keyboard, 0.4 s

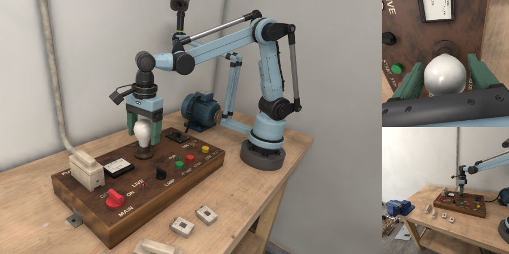R -108 332 630, 0 100 0, -85 0 53, 76. Camera 1340, 4 42 91, 100 -9 0

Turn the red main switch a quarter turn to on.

> r41 s2 q12
